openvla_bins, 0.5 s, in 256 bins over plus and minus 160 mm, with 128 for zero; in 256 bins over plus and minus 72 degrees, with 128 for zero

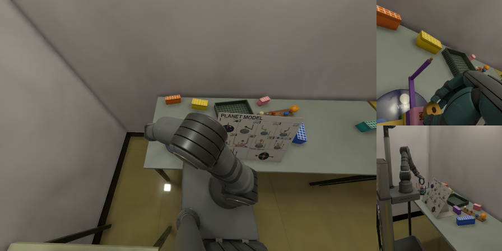R -71 47 709, 0 48 88, 76 -57 31, 19, tips 12 20 105, 18 52 106, 3 52 105. Base. Camera 752, 0 -52 -86

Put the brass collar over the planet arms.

128 132 136 128 128 128 14 128 128 128 128 128 128 128 128 128 128 128 128
